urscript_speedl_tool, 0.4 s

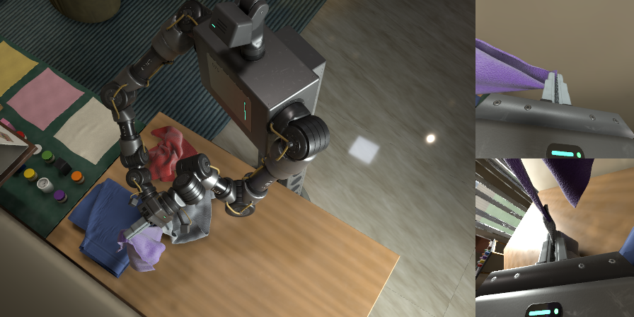R -296 1569 527, 49 34 -80, -81 51 -29, 5. L -333 1214 389, -79 18 -58, -15 -98 -10, 4. Base. Camera 2482, -2 89 46, 100 3 0

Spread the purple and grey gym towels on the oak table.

speedl(in_tool([-0.014, 0.000, 0.001, 0.00, 0.00, 0.00]), a=5) # right
rq_move(255) # right
speedl(in_tool([0.000, 0.000, 0.000, 0.00, 0.00, 0.00]), a=5) # left
rq_move(255) # left
set_base([0.000, 0.000, 0.000])
